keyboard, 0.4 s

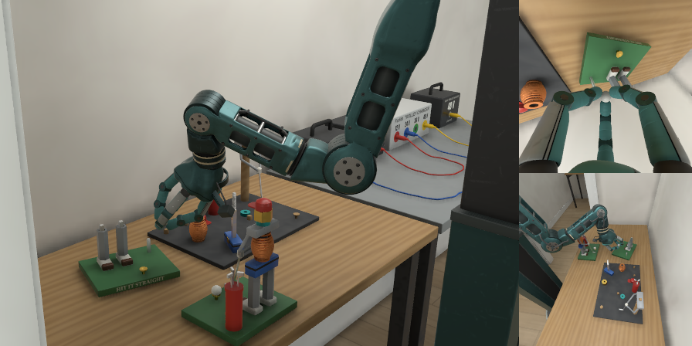R -170 500 1104, -60 80 8, -78 -56 -29, 14, tips 0 -15 152, 14 8 152, -13 8 152. Camera 606, 1 34 94, 100 -2 0

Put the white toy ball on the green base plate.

> a10 f4 s14 k18 e27 j4 x14
